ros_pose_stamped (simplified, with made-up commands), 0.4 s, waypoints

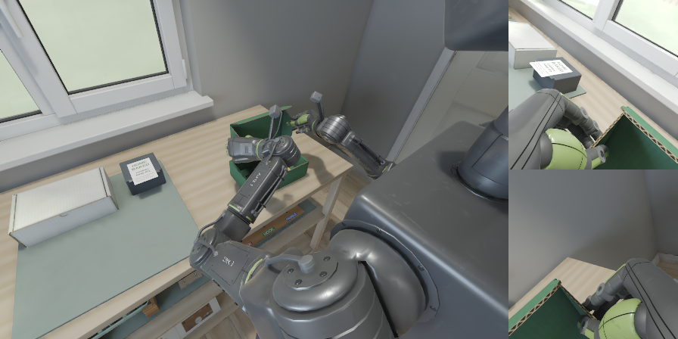R 547 -233 967, 78 32 -53, 38 -92 1, 1, tips 19 39 124, 22 56 127, 3 53 125, -12 50 120, -28 49 110. L 560 -14 965, 75 -41 -53, -49 -87 -2, 2, tips 18 -40 124, 20 -59 126, 4 -56 127, -13 -56 121, -28 -50 110. Base. Camera 30 326 1425, 58 -45 -68, -59 -80 2
right_pose: {position: {x: 0.5467, y: -0.2326, z: 0.9670}, orientation: {x: -0.858, y: -0.175, z: -0.475, w: 0.089}}
right_gripper: {position: 0.0008}
right_thumb: {thumb_x: 0.0193, thumb_y: 0.0388, thumb_z: 0.1237}
right_index: {index_x: 0.0219, index_y: 0.0564, index_z: 0.1272}
right_middle: {middle_x: 0.0035, middle_y: 0.0528, middle_z: 0.1253}
right_ring: {ring_x: -0.0123, ring_y: 0.0505, ring_z: 0.1204}
right_little: {little_x: -0.0279, little_y: 0.0493, little_z: 0.1096}
left_pose: {position: {x: 0.5597, y: -0.0142, z: 0.9651}, orientation: {x: 0.844, y: -0.227, z: 0.472, w: 0.114}}
left_gripper: {position: 0.0024}
left_thumb: {thumb_x: 0.0183, thumb_y: -0.0402, thumb_z: 0.1242}
left_index: {index_x: 0.0203, index_y: -0.0593, index_z: 0.1263}
left_middle: {middle_x: 0.0038, middle_y: -0.0559, middle_z: 0.1269}
left_ring: {ring_x: -0.0126, ring_y: -0.0556, ring_z: 0.1209}
left_little: {little_x: -0.0277, little_y: -0.0499, little_z: 0.1097}
base: {forward: 0.0000, left: 0.0000, turn_left: 0.000}

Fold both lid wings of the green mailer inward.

right_pose: {position: {x: 0.5455, y: -0.2168, z: 0.9633}, orientation: {x: -0.853, y: -0.187, z: -0.476, w: 0.101}}
right_gripper: {position: 0.0000}
right_thumb: {thumb_x: 0.0168, thumb_y: 0.0505, thumb_z: 0.1199}
right_index: {index_x: 0.0204, index_y: 0.0419, index_z: 0.1225}
right_middle: {middle_x: 0.0043, middle_y: 0.0496, middle_z: 0.1237}
right_ring: {ring_x: -0.0123, ring_y: 0.0515, ring_z: 0.1204}
right_little: {little_x: -0.0278, little_y: 0.0492, little_z: 0.1096}
left_pose: {position: {x: 0.5561, y: -0.0312, z: 0.9597}, orientation: {x: 0.838, y: -0.242, z: 0.474, w: 0.124}}
left_gripper: {position: 0.0000}
left_thumb: {thumb_x: 0.0171, thumb_y: -0.0542, thumb_z: 0.1192}
left_index: {index_x: 0.0200, index_y: -0.0470, index_z: 0.1222}
left_middle: {middle_x: 0.0038, middle_y: -0.0470, middle_z: 0.1236}
left_ring: {ring_x: -0.0125, ring_y: -0.0560, ring_z: 0.1211}
left_little: {little_x: -0.0278, little_y: -0.0498, little_z: 0.1097}
base: {forward: 0.0000, left: -0.0001, turn_left: 0.000}
